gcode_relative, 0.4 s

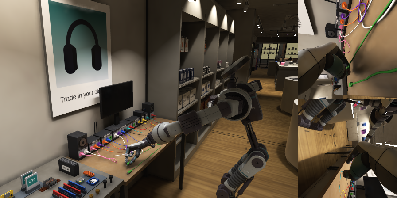R 418 -341 138, 61 44 -66, -50 86 11, 16, tips 21 33 153, 23 84 155, 9 54 92. L 659 662 36, -6 74 -67, -97 -19 -13, 0, tips 18 -43 153, 24 -73 155, 9 -54 82. Base. Camera -138 1760 835, 49 -84 -24, -86 -50 1

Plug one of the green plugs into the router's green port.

T1 G91 G1 X0.0 Y0.0 Z0.0 A0.0 B0.0 C0.0 S16.1
T2 G91 G1 X51.7 Y-44.0 Z42.6 A0.3 B0.0 C-19.5 S0.0
T2 M100 (thumb) -0.9 3.6 1.7
T2 M100 (index) -0.7 -5.4 2.7
T2 M100 (middle) 0.1 -1.3 -2.5
